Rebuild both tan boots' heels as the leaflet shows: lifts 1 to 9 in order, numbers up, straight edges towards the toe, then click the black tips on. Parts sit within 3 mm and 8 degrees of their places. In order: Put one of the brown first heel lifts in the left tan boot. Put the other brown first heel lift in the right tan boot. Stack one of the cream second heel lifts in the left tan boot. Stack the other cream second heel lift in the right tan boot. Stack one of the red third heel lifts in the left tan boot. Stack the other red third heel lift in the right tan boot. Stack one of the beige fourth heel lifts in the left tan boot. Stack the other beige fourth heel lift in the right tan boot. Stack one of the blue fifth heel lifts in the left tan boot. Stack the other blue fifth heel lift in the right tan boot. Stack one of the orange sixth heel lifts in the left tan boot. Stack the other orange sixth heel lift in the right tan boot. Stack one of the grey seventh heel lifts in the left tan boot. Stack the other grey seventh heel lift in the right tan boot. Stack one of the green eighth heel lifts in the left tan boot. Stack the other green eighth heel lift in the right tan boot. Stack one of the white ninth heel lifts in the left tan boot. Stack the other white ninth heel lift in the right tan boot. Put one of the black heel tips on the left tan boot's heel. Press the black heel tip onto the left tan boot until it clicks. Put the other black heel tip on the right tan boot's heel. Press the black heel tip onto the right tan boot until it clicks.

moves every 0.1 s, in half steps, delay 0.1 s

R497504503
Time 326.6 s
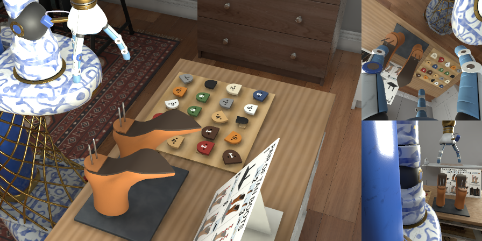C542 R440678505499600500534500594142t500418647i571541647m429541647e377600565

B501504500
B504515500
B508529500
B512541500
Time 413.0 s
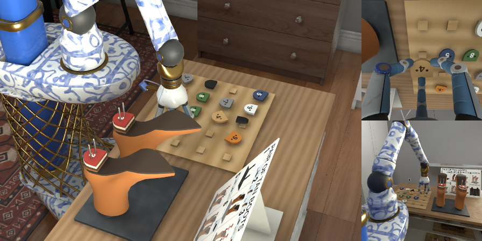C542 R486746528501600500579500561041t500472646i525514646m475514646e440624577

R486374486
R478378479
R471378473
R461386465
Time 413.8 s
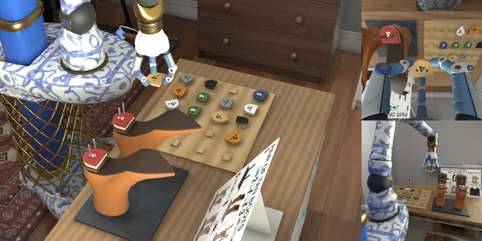C542 R472699515501600500580499560041t500472646i525514646m475514646e422617584

R413522440
R429540456
R449544471499500502500
R469538485
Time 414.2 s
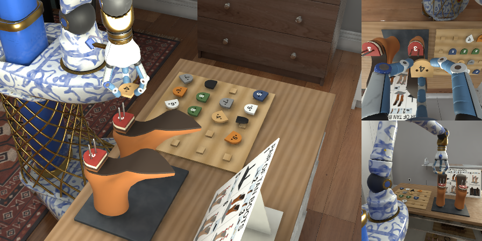C542 R457702504501600500580499560041t500472646i525514646m475514646e422618580

R481526493
R490514499
R494508500i480491492
R496504499
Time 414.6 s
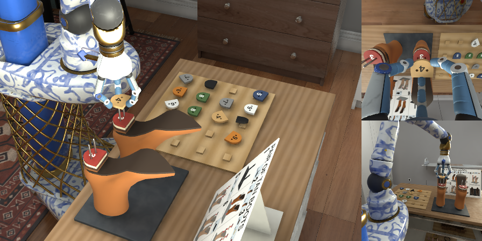C542 R453708502500600500580500560041t500472646i525514646m475514646e422619578

hold
hold
hold
R497504501
R498506499497502501500
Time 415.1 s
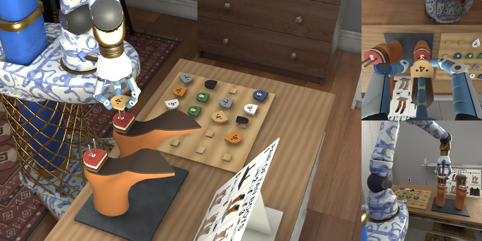C542 R453708502500600500580500560041t500472646i525514646m475514646e423619578

R498508499
R497510501
R497510501
R497508501
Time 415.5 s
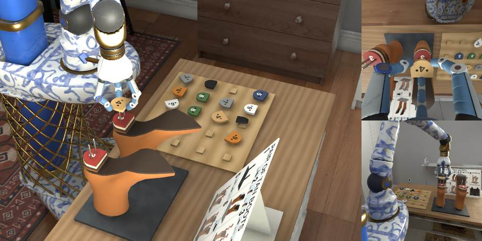C542 R453710502499600499580501560041t500472646i525514646m475514646e423619578

hold
hold
hold
R497520501
R497538501
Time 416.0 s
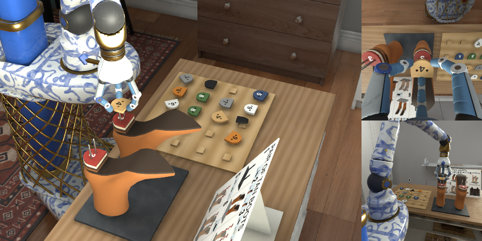C542 R453711502500600499580501560041t500472646i525514646m475514646e423619577

R496546499
R496542501
R497532501
R497518501
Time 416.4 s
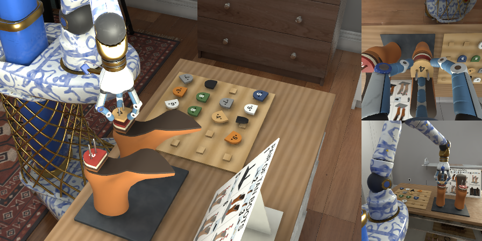C542 R453719502499600499580501560041t500472646i525514646m475514646e425620575

R496508501m521490491
hold
hold
Rt500510496i485493494m515492494
R498500499t500503499i495498499m505497499
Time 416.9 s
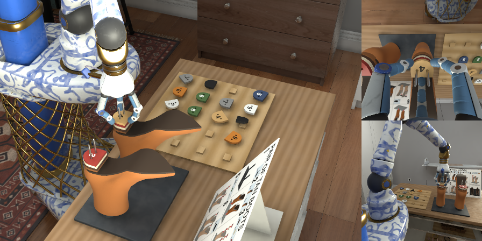C542 R453721502500600499580501560041t500472646i525515646m475514646e426621574

Rt500499500i501500500m499500500
Rt500499500i501501500m499501500
Rt500498500i501501500m499501500
R496498501t500498500i501501500m499501500
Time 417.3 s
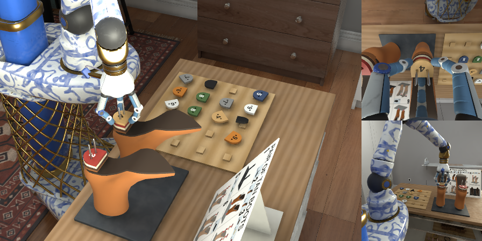C542 R453721502499600499580501560046t500470646i527516646m473515647e426621574

R496478501t500497500i503502500m497502500
R497454501
R502430507501496498500t500498500
R514422514501490498500t500498500
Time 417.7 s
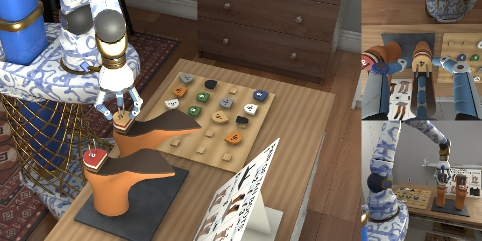C542 R453712502500600499580501560052t500467646i530517646m470517647e423619578

R543440530500484500500m499501500
R575468547500478500500t500498501i501500500
R596500563502470501500
R602524572502466501500
